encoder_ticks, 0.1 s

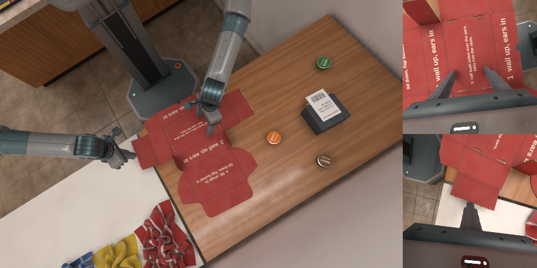R joints 68 45 -98 96 -105 63 -42, 577 -251 40, 1 12 -99, 99 11 2, 0. L joints 67 26 -96 78 85 -58 134, 628 80 18, -3 -29 -96, -99 11 0, 88. Torso joints 835. Base. Camera 950 30 922, -31 2 -95, 53 83 -16
2827,2559,935,3141,853,2770,1568,0,2808,2344,954,2934,3013,1390,3574,88,835,0,0,2048

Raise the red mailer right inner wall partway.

2824,2598,977,3164,924,2722,1512,0,2797,2337,953,2917,3017,1396,3558,88,834,0,0,2048
